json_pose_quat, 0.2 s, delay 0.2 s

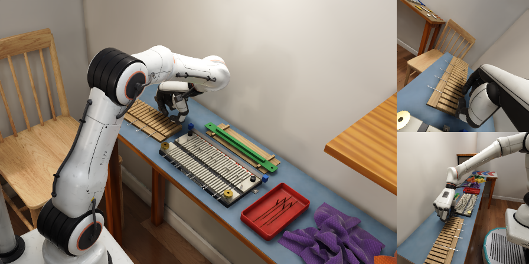R 558 290 35, -1 8 -100, -5 100 8, 2, tips 24 50 155, 26 84 157, 9 61 105, -14 57 94, -31 56 84. Base. Camera -181 -648 936, 53 57 -62, 77 -63 8
{"arm": {"position": [0.558, 0.290, 0.035], "rotation": [0.002, 0.027, -0.999, -0.042], "gripper": 0.002, "thumb": [0.024, 0.050, 0.155], "index": [0.026, 0.084, 0.157], "middle": [0.009, 0.061, 0.105], "ring": [-0.014, 0.057, 0.094], "little": [-0.031, 0.056, 0.084]}, "base": [0.000, 0.000, 0.000]}

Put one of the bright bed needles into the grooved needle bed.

{"arm": {"position": [0.556, 0.291, 0.025], "rotation": [0.003, 0.026, -0.999, -0.043], "little": [-0.030, 0.056, 0.084]}}
